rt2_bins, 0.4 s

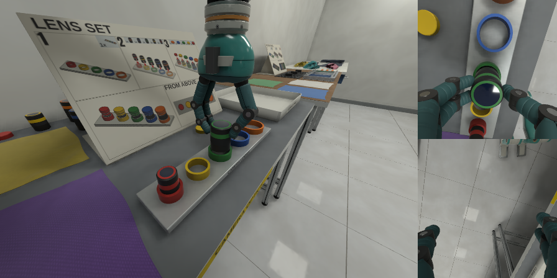R 412 -295 255, 1 0 -100, 0 100 0, 126, tips 0 -75 146, 12 74 147, -12 74 147. L 430 92 82, 1 0 -100, -24 -97 0, 34, tips 0 26 145, 12 -25 147, -12 -25 146. Base. Head 20 32. Camera 189 31 210, 80 29 -53, 34 -94 0

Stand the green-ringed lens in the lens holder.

0 128 128 128 128 128 128 0 128 128 128 128 128 128 128 128 128 128 128 121 128 128 128 215 128 128 128 128 128 128 128 128 128 128 128 128 128 128
